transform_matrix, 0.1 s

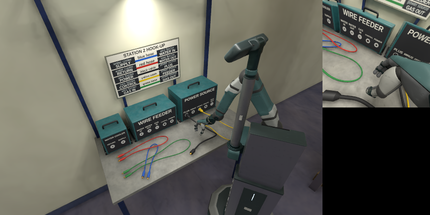R 106 445 970, -31 15 -94, 58 81 -6, 42, tips 15 19 125, 21 75 126, 5 75 126. Base. Camera -875 186 1977, 69 40 -59, 44 -89 -10
matrix: -0.752 0.583 -0.307 0.106 0.565 0.810 0.154 0.445 0.338 -0.058 -0.939 0.970; gripper: 0.042; thumb: 0.015 0.019 0.125; index: 0.021 0.075 0.126; middle: 0.005 0.075 0.126
base: 0.000 0.000 0.000

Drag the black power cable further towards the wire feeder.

matrix: -0.853 0.459 -0.248 0.088 0.445 0.888 0.115 0.437 0.273 -0.012 -0.962 0.968; thumb: 0.014 0.018 0.124
